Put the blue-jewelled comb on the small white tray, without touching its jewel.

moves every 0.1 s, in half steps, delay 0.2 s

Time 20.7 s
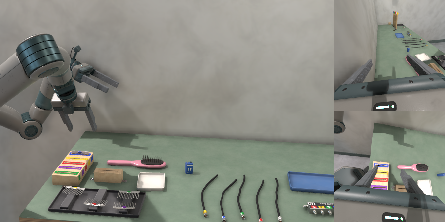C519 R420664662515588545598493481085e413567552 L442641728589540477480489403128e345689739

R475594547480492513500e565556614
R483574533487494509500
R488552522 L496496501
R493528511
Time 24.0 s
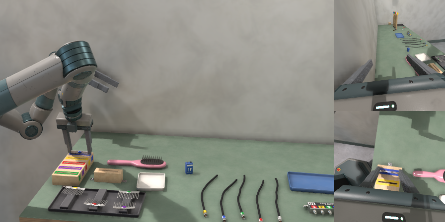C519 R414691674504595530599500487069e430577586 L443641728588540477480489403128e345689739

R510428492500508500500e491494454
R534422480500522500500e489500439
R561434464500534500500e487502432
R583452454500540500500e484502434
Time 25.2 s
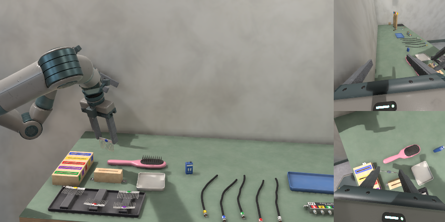C519 R446672656517595525581501441069e424578560 L442640728588540477480489403128e345689739

R594496450510540484500
R591496452513538481500
R589502453512538478500
R587508453512538478500
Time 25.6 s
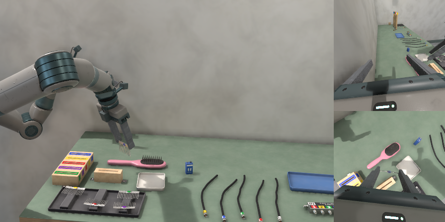C519 R463672647528593523563500422069e422579554 L442640728589540477480489403128e345689739

R585520454510538478500
R582532455510538478500
R568550462508538479500
R549564470504538485500
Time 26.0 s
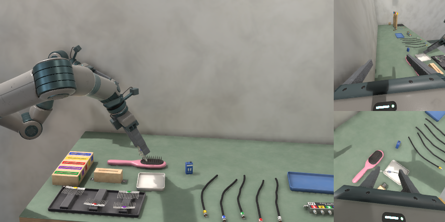C519 R479673639544587521543500410069e422583550 L442640728589540477480489403128e345689739

R528564480501530490500
R511550490500520494500
R501530498
hold
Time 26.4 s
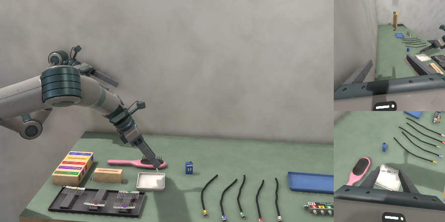C519 R490684633556582513522500402069e426589553 L443641728588540477480489403128e345689739

R496502501
hold
hold
R496506499500500500496
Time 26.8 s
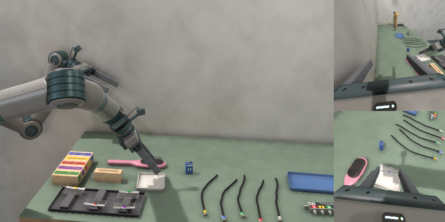C519 R490688632557581510518500402069e428591555 L442640728589540477480489403128e345689739

R494514498500500500509
R490520499
R488520499
R484516498
R480512497
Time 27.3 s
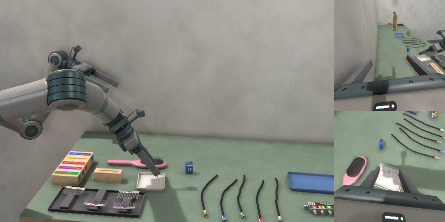C519 R490690632557581510518500402070e429592555 L442640728589540477480489403128e345689739

R476512496
R474518497
R474524497
R478528496
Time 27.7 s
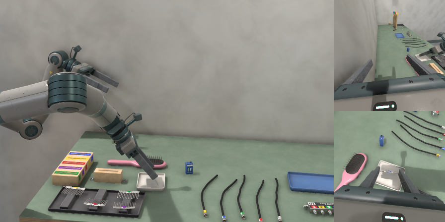C519 R487693632558581510518500402070e429593554 L442640728589540477480489403128e345689739

R482526497
R488522497
R492512500
hold
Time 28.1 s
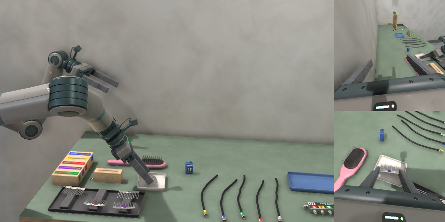C519 R483698631557581511518500402070e430596554 L442641728588540477480489403128e345689739

hold
hold
R498496499500500500510
R498496499500500500509
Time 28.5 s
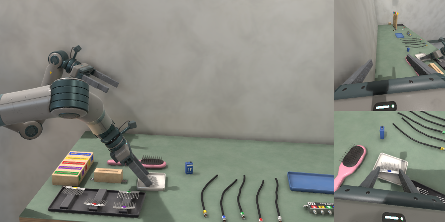C519 R483700631557581510518500402070e430597554 L442640728588540477480489403128e345689739

hold
hold
R498494501
R498480501
R496460501499500502500
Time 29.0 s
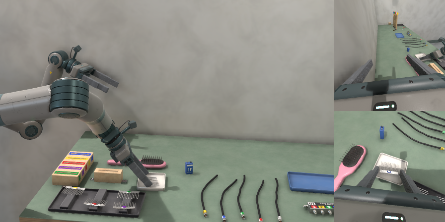C519 R483700631557581510518500402079e430597554 L442640728589540477480489403128e345689739

R486430496499500510500
R473406493496500522500
R451394489496500530500
R437400489494500531500e462444478
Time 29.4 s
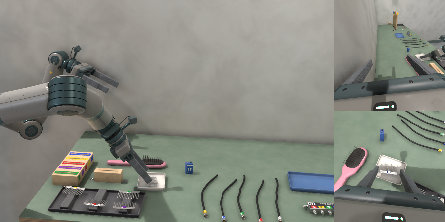C519 R482694631556582510518500402079e428594553 L443641728588540477480489403128e345689739

R437424489495500526500e472462482
R449450491497500520500
R469474494497500512500
hold
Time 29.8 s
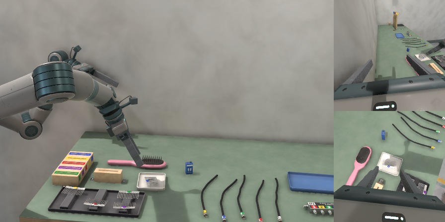C519 R473677629542591508518501402079e421584548 L442640728589540477480489403128e345689739

hold
hold
hold
hold
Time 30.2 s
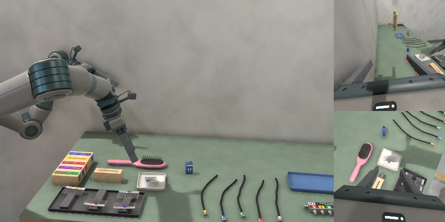C519 R470675628537593507518500402079e420582547 L443640728588540477480489403128e345689739

hold
hold
hold
hold
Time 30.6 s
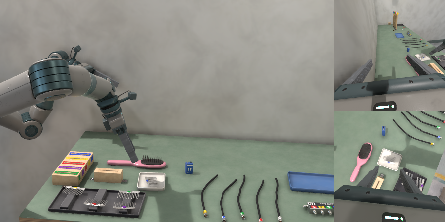C519 R470675628537593507518500402079e420582547 L442640728588540477480489403128e345689739

hold
hold
hold
